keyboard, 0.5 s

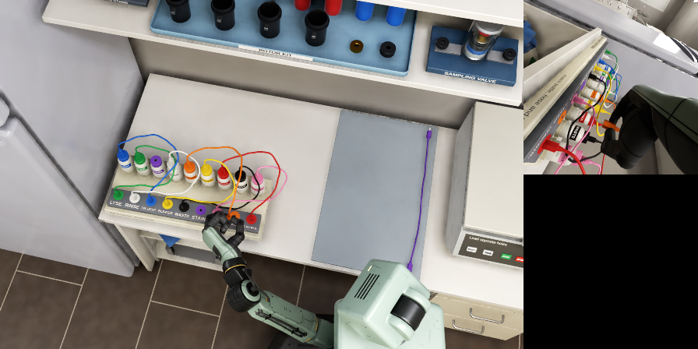R -121 1615 601, 31 23 92, -93 -13 35, 0, tips 23 41 128, 25 66 129, 8 54 76, -13 51 67. Base. Camera 2530, -2 91 41, 100 2 0

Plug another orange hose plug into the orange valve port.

> f39 w1 l3 x1
